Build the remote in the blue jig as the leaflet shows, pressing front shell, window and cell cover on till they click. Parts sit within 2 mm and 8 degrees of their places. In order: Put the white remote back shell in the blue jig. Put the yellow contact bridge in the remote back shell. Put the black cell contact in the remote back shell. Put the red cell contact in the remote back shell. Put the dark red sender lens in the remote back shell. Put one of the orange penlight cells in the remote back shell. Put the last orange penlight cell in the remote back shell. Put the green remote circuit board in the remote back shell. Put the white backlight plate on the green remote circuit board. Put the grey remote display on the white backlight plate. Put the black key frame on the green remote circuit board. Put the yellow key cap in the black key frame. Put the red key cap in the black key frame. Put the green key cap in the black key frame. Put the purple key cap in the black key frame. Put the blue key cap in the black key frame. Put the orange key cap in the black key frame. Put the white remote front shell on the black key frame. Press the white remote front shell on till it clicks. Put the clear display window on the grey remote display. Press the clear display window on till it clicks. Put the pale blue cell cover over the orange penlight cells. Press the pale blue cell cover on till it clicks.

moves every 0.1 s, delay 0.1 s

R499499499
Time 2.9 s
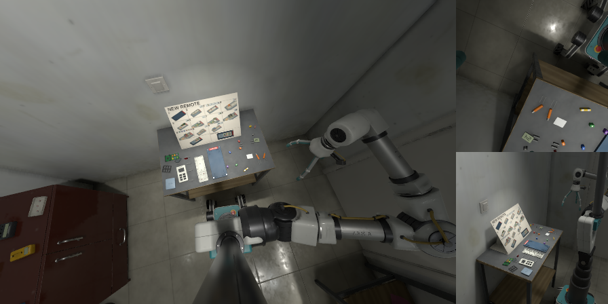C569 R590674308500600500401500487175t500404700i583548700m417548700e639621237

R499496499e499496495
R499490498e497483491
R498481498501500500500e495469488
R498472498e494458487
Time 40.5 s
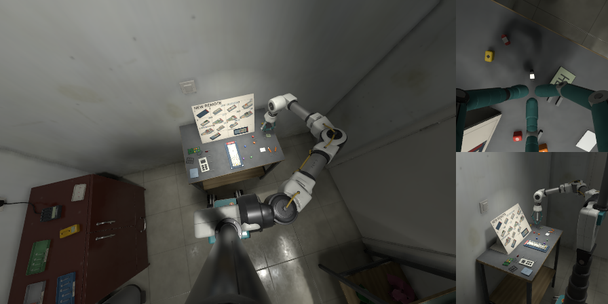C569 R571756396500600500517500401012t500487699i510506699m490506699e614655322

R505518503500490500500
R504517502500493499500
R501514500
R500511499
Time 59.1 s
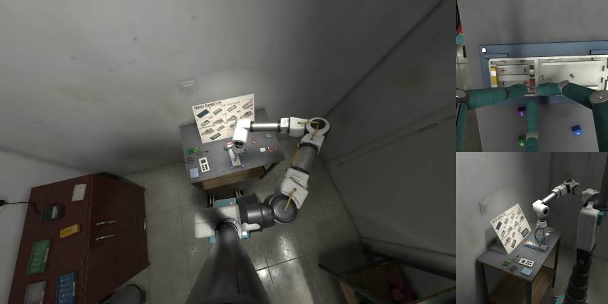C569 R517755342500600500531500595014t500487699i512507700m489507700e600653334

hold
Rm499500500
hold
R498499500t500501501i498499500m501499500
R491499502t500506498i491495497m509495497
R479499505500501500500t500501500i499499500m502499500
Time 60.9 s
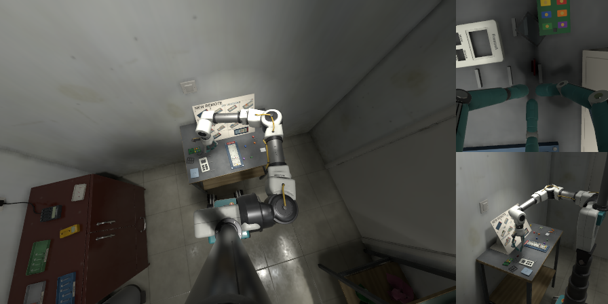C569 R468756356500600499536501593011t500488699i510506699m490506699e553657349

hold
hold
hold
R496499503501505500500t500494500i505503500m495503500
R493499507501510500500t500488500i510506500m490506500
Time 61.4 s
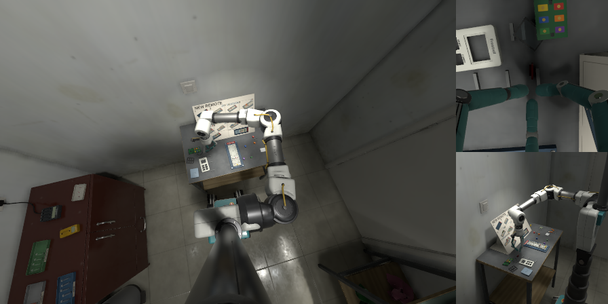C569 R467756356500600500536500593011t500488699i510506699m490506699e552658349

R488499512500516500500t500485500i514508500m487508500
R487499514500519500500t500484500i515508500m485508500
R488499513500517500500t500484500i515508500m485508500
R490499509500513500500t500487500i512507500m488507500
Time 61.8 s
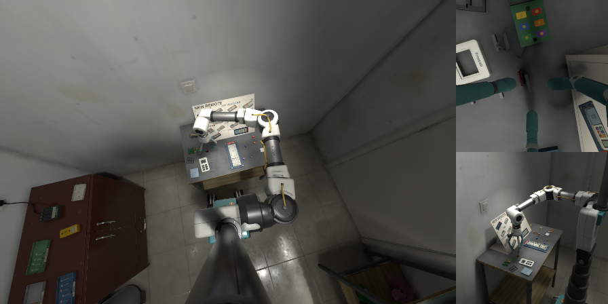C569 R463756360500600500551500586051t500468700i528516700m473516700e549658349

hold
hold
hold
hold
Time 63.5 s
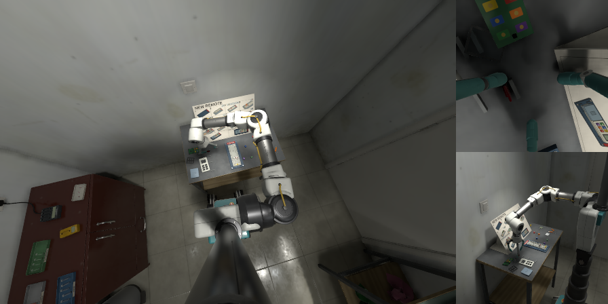C569 R467764363513597518557477579072t500458699i537521699m464521700e539657349

R515499502
R511498501
R507495500
R503486499
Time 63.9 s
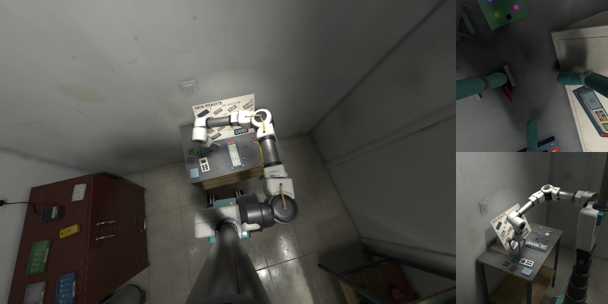C569 R471764364513597518557477579072t500458699i537521699m464521700e543656349

R500478499
R499476499
R499480499
R499487499
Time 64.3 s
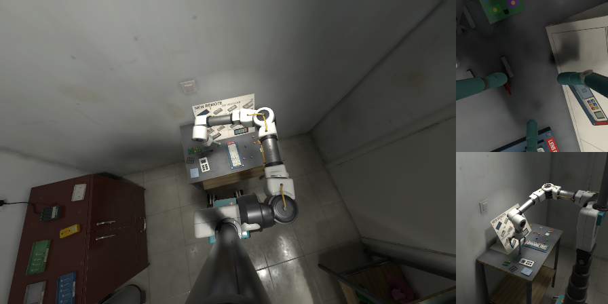C569 R472759364513597518557477579072t500458699i537521699m464521700e544653349

hold
hold
hold
hold
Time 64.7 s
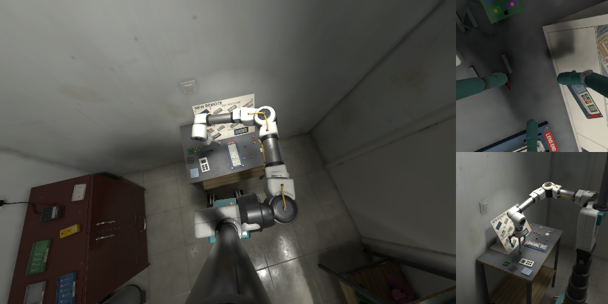C569 R472756364513597518557477579072t500458699i537521699m464521700e545652349

R501499497498498501500t500506500i495497500m505497500
R502499495495494502500t500511500i490495500m510494500
R505499491491489504500t500512500i490494500m510494500
R508499489488485506500t500512500i490494500m510494500e530506500
R508498488488484507500t500512500i490494500m511494500
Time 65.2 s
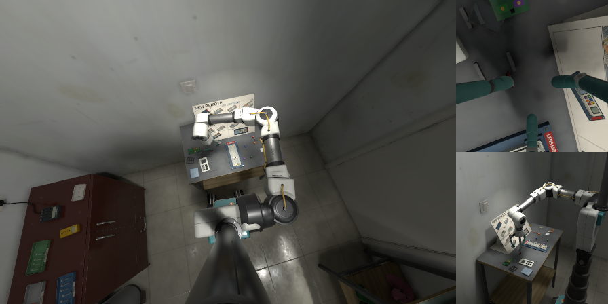C569 R472756363511598515553482583051t500469700i528516700m472516700e548652349

R508498489489485507500t500512500i489494500m511494500
R505498491491488506500t500506500i490494500m510494500
R503499494494492504500t500512496i485491495m515491495
R501499496t500502500i499499500m501499500
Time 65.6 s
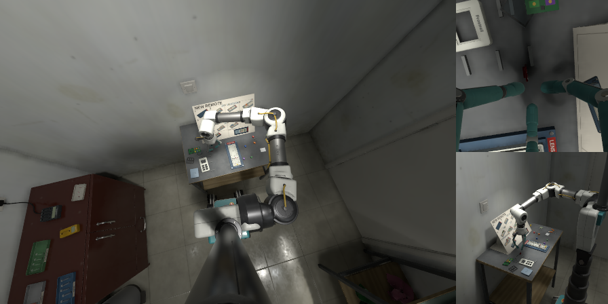C569 R474755359502600503539496592021t500483700i515509700m486509700e557654349

Rt500506498i492495497m508495497
Rt500519492i475486488m525486488
Rt500502499i496498499m503498499
Rt500493504i507506504m492505504
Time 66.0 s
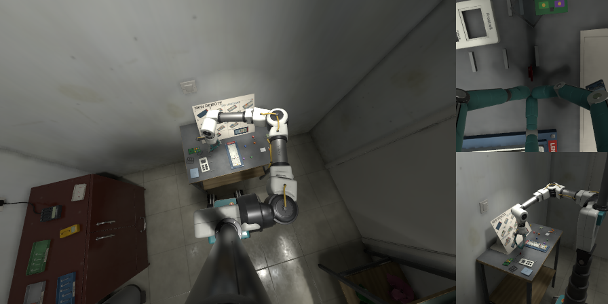C569 R474755358500600500536500593000t500493696i504501696m496501696e559655349

Rm492505503
R499500499
R497505498500499500500i502501500
R494510498500498500500
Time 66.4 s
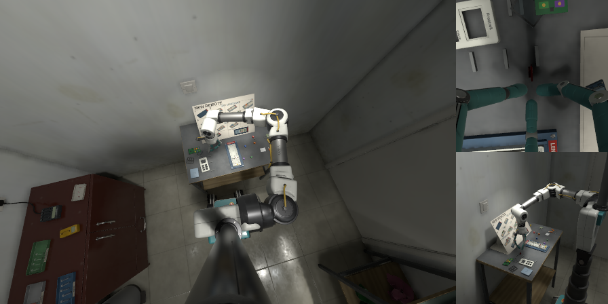C569 R474755358500600500536500593014t500486700i511507700m488506699e559655349

R492516498500497500500
R492518498500497500500
R495518498
R497515499
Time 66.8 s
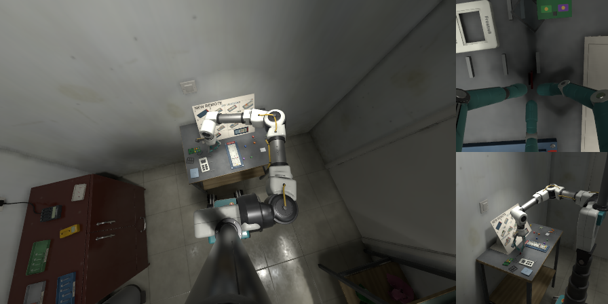C569 R473760357500600500534500594015t500486700i512507699m488506699e556658349

R499511499
R499507498
R499504498
hold
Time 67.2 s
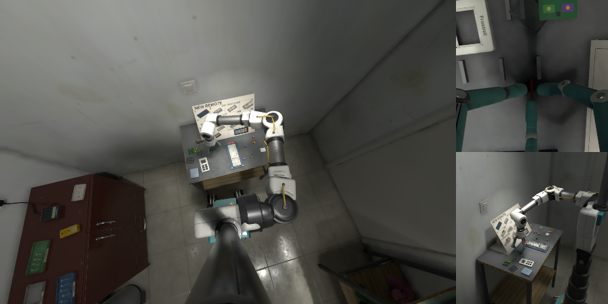C569 R472764357500600500533500594015t500486700i512507699m488506699e555661348

hold
hold
Rt500507499i494496500m504498500
hold
Ri495497500
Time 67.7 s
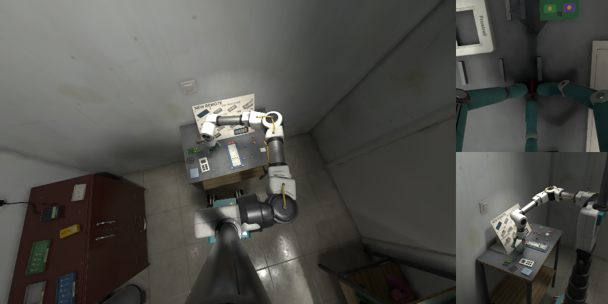C569 R472765357500600500533500594012t500488700i511506699m489506699e555661348

Rt500502500
Rt500503501i496498500m502499500
Rt500504501i495497499m504499500
Rt500505500i494496498m505499500
Ri494495497m506498499
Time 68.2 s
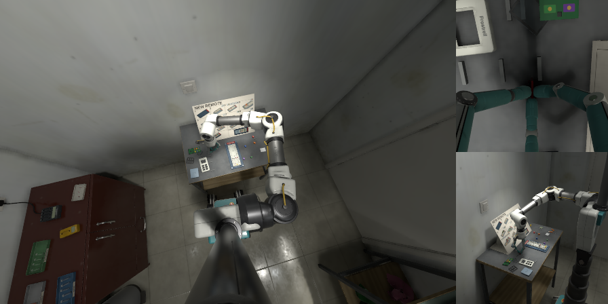C569 R472765357500600500533500594003t500493701i506504700m491505700e555661349

Rt500505497i493494496
Rt500504496i493493496m506496497
hold
hold
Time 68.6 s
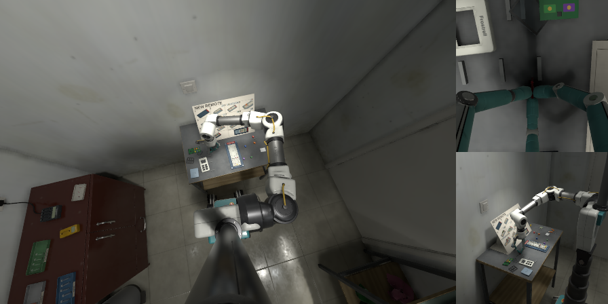C569 R472765357500600500533500594002t500493700i506504700m493505700e555661349

hold
hold
R499492499
R499485499
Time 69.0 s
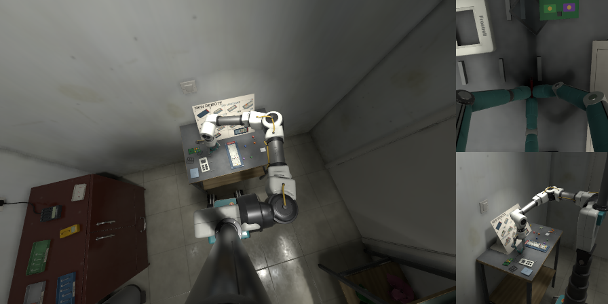C569 R472765357500600500533500594002t500493699i506503700m493504700e555661348

R500476499500501500500
R502472499500505499500
R507474501500519500500
R512480504500535500500
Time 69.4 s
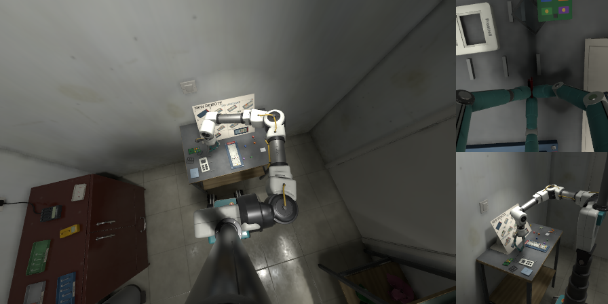C569 R472758357500600500536500593002t500493699i506503700m493504700e556658349

R518488504500548500500e519492498
R520493505500556500500e518493498
R521497505500559500500
R521499505500561500500
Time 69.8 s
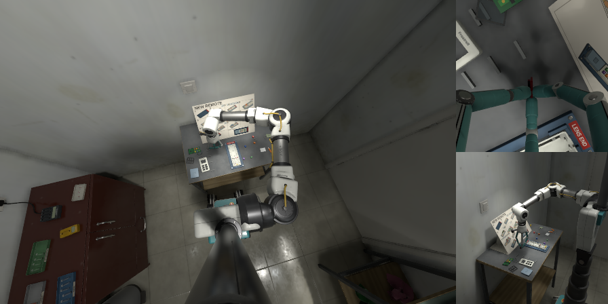C569 R478754359500600500577500564002t500493699i506503700m493504700e561655348

R522499505500561500500
R523499506500561499500
R523499506500561499500
R522499505500561500500e521498495
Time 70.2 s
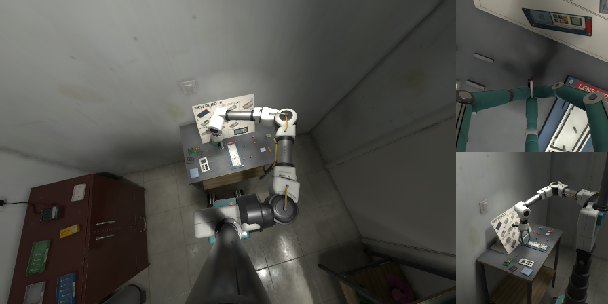C569 R485754361500600500600500502002t500493699i506503700m493504700e568654347

R522499505500561500500e520497495
R522499505500561500500
R522499505500561500500
R521499506500561500500
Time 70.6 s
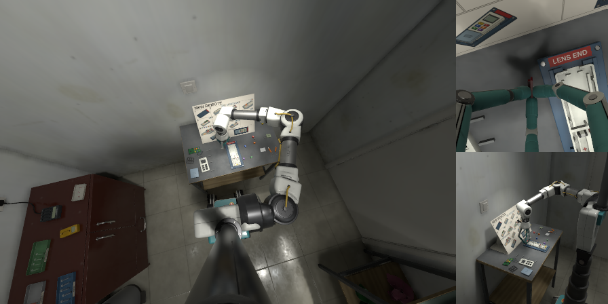C569 R492754363500600500579500439002t500493699i506503700m493504700e574653346

R522499506500561500500
R521499505500561499500e518498494
R520499505500558499500e517498494
R519499504500553499500e517498494
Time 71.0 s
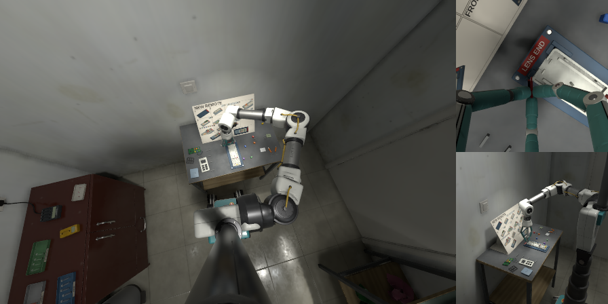C569 R499754365500600500524500403002t500493699i506503700m493504700e580653344

R515504504500543500500e513502495
R512510502500533500500
R507513501500521500500
R503513500
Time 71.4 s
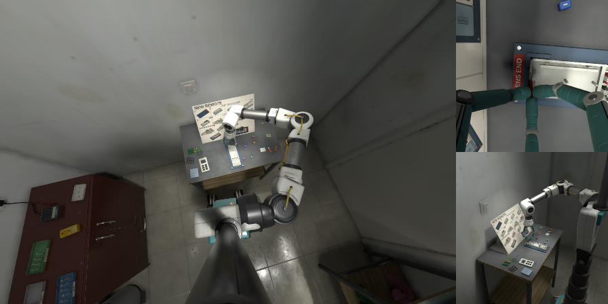C569 R504756367500600500478500403002t500493699i506503700m493504700e584653342

R500508500
R499504499
hold
hold
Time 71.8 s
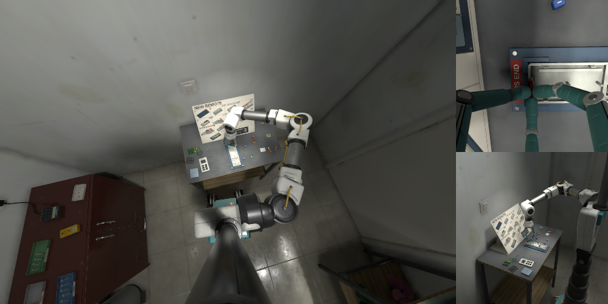C569 R505759367500600500472500404002t500493699i506503700m493504700e584655342

hold
R501499499499503504500
R502499500498504509500
R503500500497504512500
R504500500497502512500
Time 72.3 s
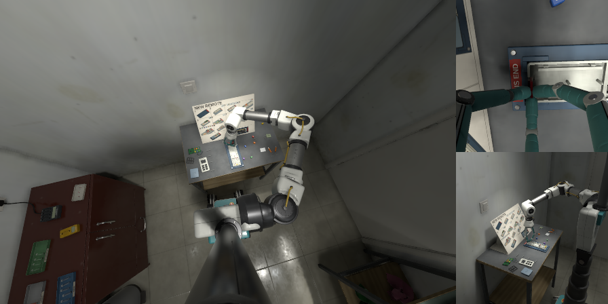C569 R505759367495600499469497405002t500493699i506503700m493504700e587656341

R502501500498501509500
R501501500
hold
R500501499
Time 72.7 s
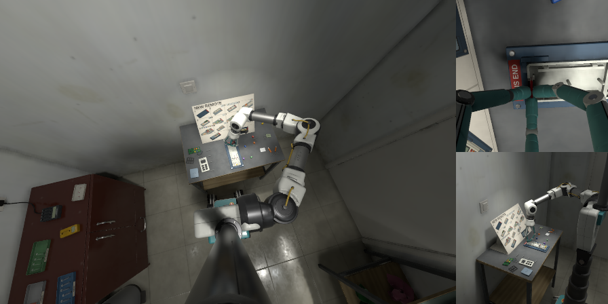C569 R505760367485599496468492405002t500493699i506503700m493504700e593659338

hold
hold
R499500499501500497500
R498501498501500494500
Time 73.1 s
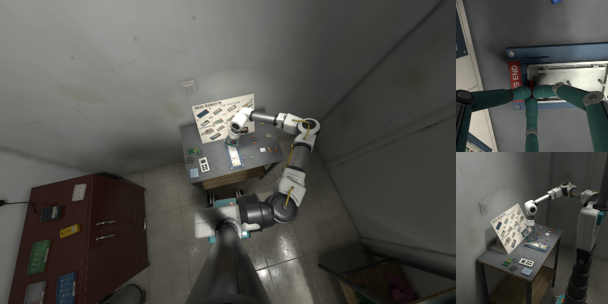C569 R505760367485599496468492406002t500493699i506503700m493504700e594659337

R495502498503500489500
R493502497503500486500
R494501498503500489500
R496500498502500493500
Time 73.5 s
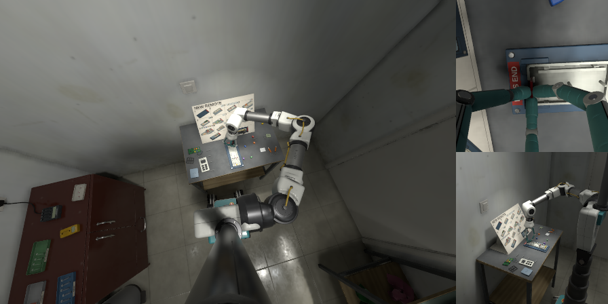C569 R505761367497600499468498405002t500492699i506503700m493504700e585657341

hold
hold
hold
hold
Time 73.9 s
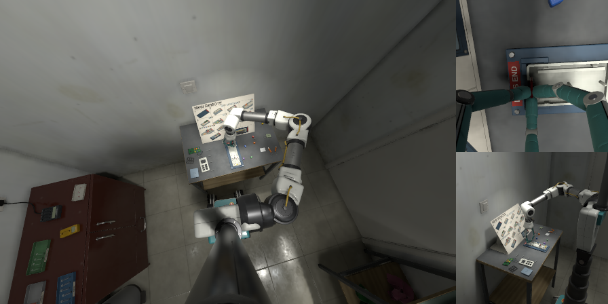C569 R505761367500600500468500405002t500493699i506503700m493504700e584656342

Rt500501500i499500500m500501500
Rt500499500i500500501m500500501
Ri501500500m499500500
R499499499t500499500i501500499m498501500
Rt500498500i502501499m497502500
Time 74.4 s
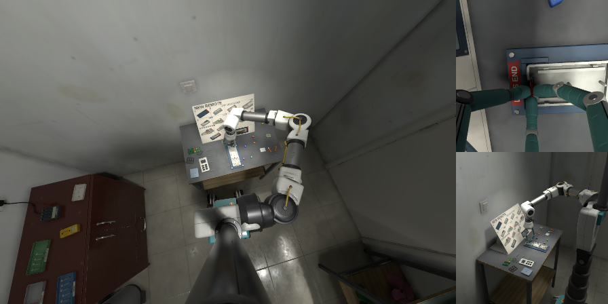C569 R505761367500600500468500405004t500491699i508504701m493504700e584656342

Rt500497500i502501500m497502500
Ri502501500m497502500
Rt500499500m497502500
R499498499t500501500m499501500
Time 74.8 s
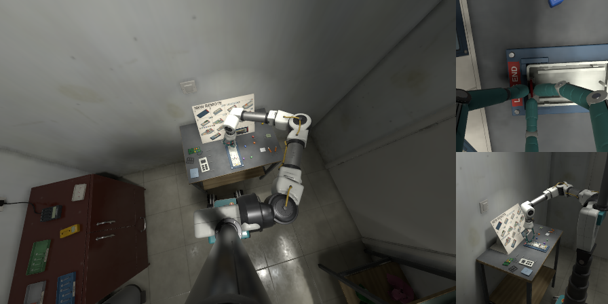C569 R505761367500600500468500405010t500488699i510505700m490505699e584656342

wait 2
R499498499t500499500i501501500
R499497499
R499496499
R499494499t500499500i500501500
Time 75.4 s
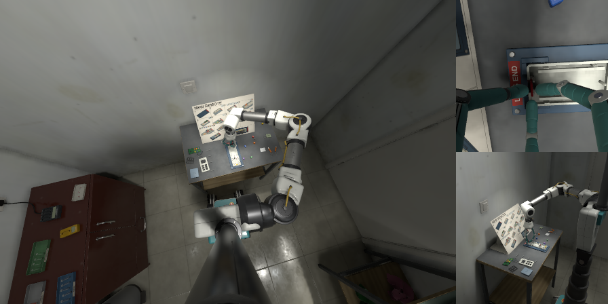C569 R505761367500600500468500405012t500488699i511506700m489506699e584656342

R500491499
R500488499
R499484499
R499485499
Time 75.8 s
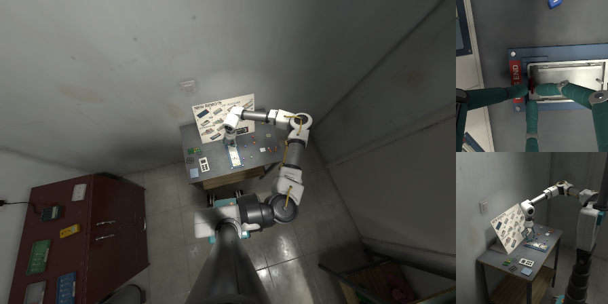C569 R505758367500600500468500405013t500487699i511506700m489506699e584655342

R499489499
hold
hold
hold
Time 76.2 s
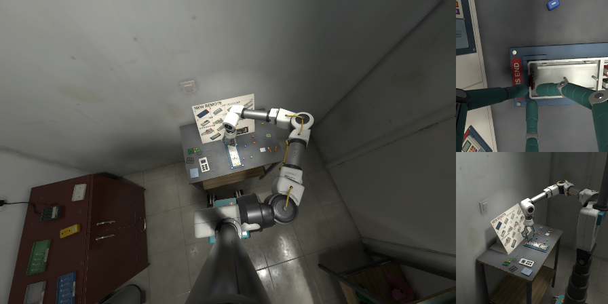C569 R505755367500600500468500405013t500487699i511506700m489506699e585654342

hold
R508499498500496500500t500504500i495497500m504498500
R519499497500490500500
R538499494500480500500t500504500i495497500m504498500e534496484
R556499492500471500500t500504500i495497500m504498500e548494475
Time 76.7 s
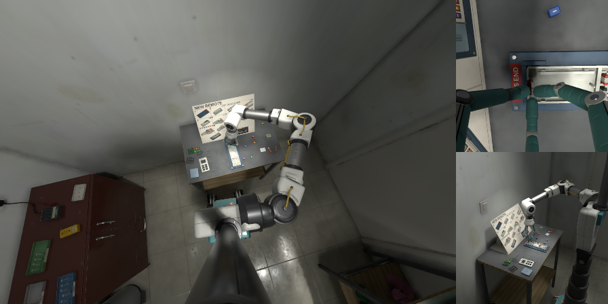C569 R509755367500600500473500404004t500491699i507504700m492505699e587653341

R570499491500464500500t500504500m504498500
R577499490500460500500t500504500m504497500
R580499489500458500500t500505498i492495496m506496497
R581499489500457500500t500505498i492495496m507496497
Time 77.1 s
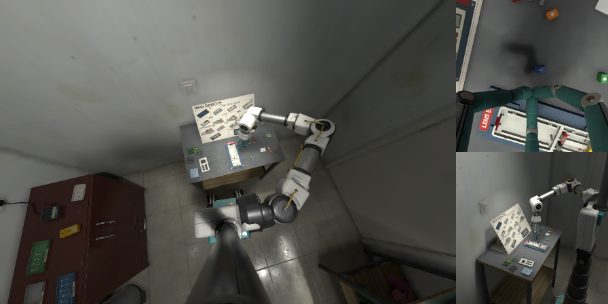C569 R530755364500600500512500401000t500494700i505503701m494503700e604651331

R581499489500456499500i492495497
R582499489500456499500e552499442
R581499488500456499500
R580499489500457499500
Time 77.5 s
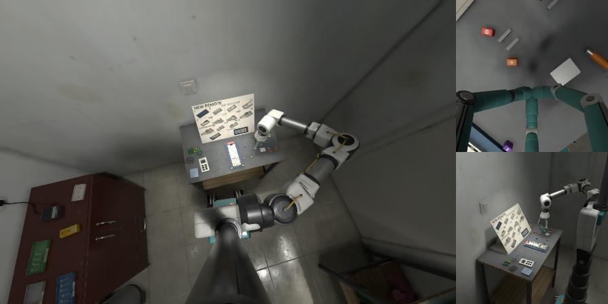C569 R556755361500600500556500417000t500494699i504502700m495503700e622651314

R577499489500458499500
R571499490500461499500
R561499492500467500500
R549499493500473500500
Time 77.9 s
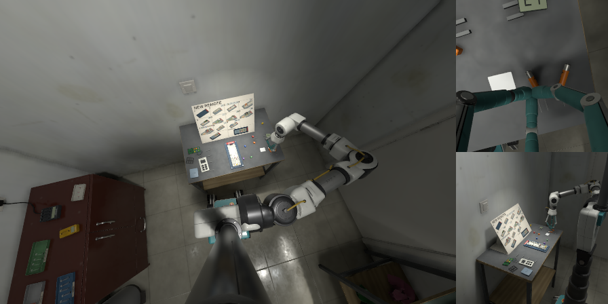C569 R580755358500600500587500450000t500494699i504502700m495503700e634652296

R535499495500480499500
R524499496500486499500
Ri493496497
hold
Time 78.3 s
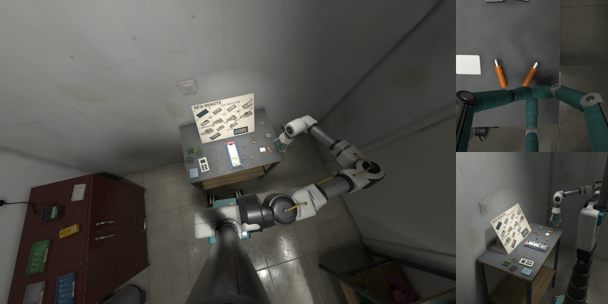C569 R592755357500600500595500470000t500494699i504502700m495503700e638654286

hold
R500499499m506497498
Rt500504499
hold
Rt500483500i504503499m498501500
Rt500484500
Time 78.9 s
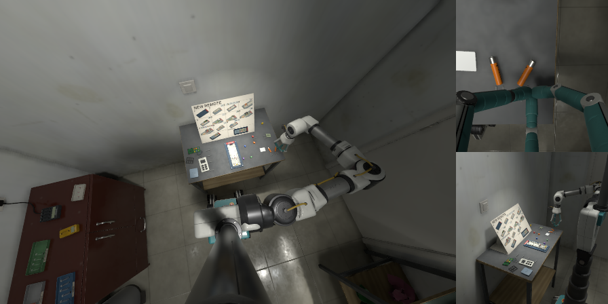C569 R593755357500600500596500472000t500494700i504502700m495503700e638654285

Rt500485500i503502500m498502500
Rt500495500
hold
hold
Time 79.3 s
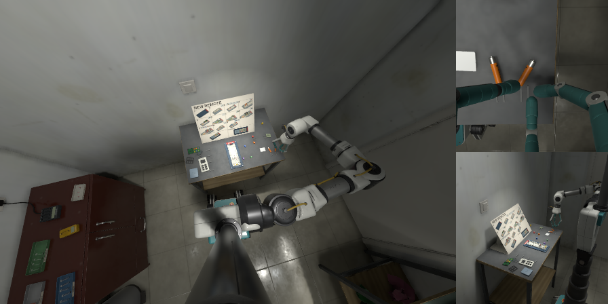C569 R593755357500600500596500472015t500476699i508504700m492504700e638654285

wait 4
R498504502
R497510505e496499510
R497517507e494498516
R497520508e494499515
R498519505
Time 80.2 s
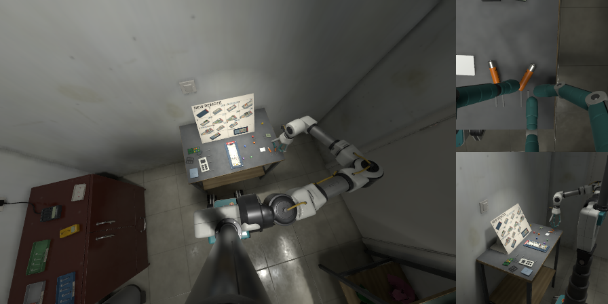C569 R592758358500600500596500472015t500476699i508504700m492504700e637654288

R499516503
R499512500
R499508499
R499505499
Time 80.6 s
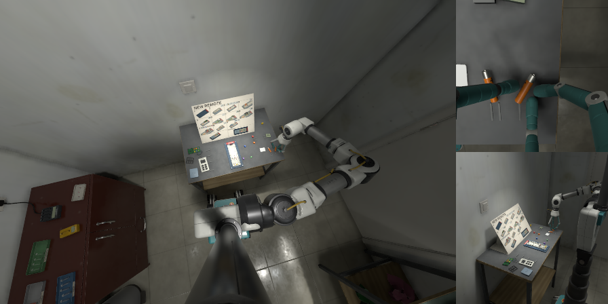C569 R592764360500600500596500472015t500476699i508504700m492504700e635655291

hold
R499500499
hold
Ri499500500
hold
Rt500503500i497498500m503498500
